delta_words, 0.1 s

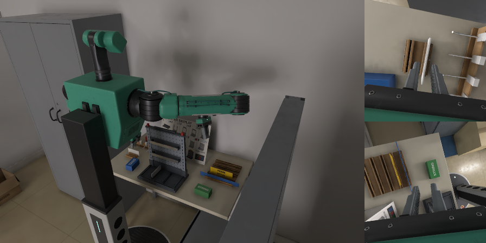R 120 798 1265, 12 92 -38, -56 -25 -79, 22. L -425 1058 1577, -24 96 13, 48 0 88, 22. Base. Camera 1149, -2 48 88, 100 4 0

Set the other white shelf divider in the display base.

R right 0 L left 1 down 19 away 3 tipright 1 B500500500
